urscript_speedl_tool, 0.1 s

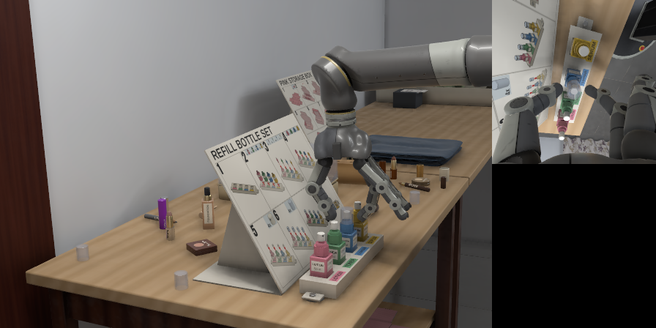R 188 430 1349, 6 100 -1, 95 -6 -30, 41, tips 0 -33 175, 30 113 167, 0 31 178, -30 113 166. Base. Camera 543, -1 24 97, 100 3 0

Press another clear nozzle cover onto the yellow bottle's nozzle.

speedl(in_tool([0.015, 0.012, -0.120, 0.00, 0.02, -0.17]), a=5)
rq_move(186)
set_thumb([0.000, 0.000, 0.000])
set_index([0.000, 0.068, -0.063])
set_middle([0.000, 0.000, 0.000])
set_ring([0.000, 0.011, -0.009])
set_base([0.000, 0.000, 0.00])
